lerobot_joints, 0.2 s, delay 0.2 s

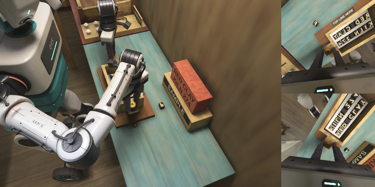R joints 100 36 -89 104 99 -95 -68, 440 -140 115, 0 0 -100, 70 71 0, 39. L joints 118 42 -105 125 109 -81 71, 347 144 114, 0 0 -100, -14 -99 0, 39. Torso joints 318. Base. Camera 437 -598 845, 4 57 -82, 100 -4 3
{"right_j1.pos": 99.7, "right_j2.pos": 36.4, "right_j3.pos": -89.1, "right_j4.pos": 103.5, "right_j5.pos": 99.1, "right_j6.pos": -94.5, "right_j7.pos": -67.6, "right_grip.pos": 30, "left_j1.pos": 117.6, "left_j2.pos": 41.8, "left_j3.pos": -105.4, "left_j4.pos": 124.6, "left_j5.pos": 108.7, "left_j6.pos": -81.4, "left_j7.pos": 70.8, "left_grip.pos": 31, "t1.pos": 317.6, "forward.pos": 0.0, "left.pos": 0.0, "turn_left.pos": 0.0}

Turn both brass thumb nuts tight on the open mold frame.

{"right_j1.pos": 97.7, "right_j2.pos": 36.3, "right_j3.pos": -86.6, "right_j4.pos": 103.3, "right_j5.pos": 98.0, "right_j6.pos": -96.3, "right_j7.pos": -119.2, "right_grip.pos": 30, "left_j1.pos": 122.6, "left_j2.pos": 40.1, "left_j3.pos": -110.9, "left_j4.pos": 124.3, "left_j5.pos": 111.2, "left_j6.pos": -77.8, "left_j7.pos": 120.9, "left_grip.pos": 31, "t1.pos": 317.3, "forward.pos": 0.0, "left.pos": 0.0, "turn_left.pos": 0.0}
